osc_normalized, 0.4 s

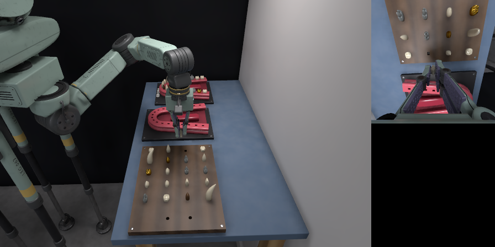R 656 21 75, 1 0 -100, -99 -10 -1, 10. Camera 770 -622 584, -12 80 -59, 99 14 -1

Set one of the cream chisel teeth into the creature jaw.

[-0.354, 0.421, 0.057, -0.005, 0.006, -0.341, 1.00]
